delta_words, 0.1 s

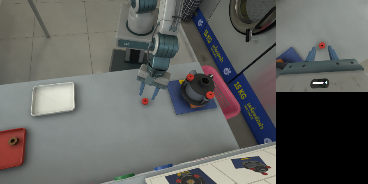R 104 577 292, -9 96 -27, -94 1 33, 42. Camera 1463, 10 88 46, 99 -11 0

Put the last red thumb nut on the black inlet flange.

R right 1 near 1 tipaway 6 ccw 5 tipright 2 close 3
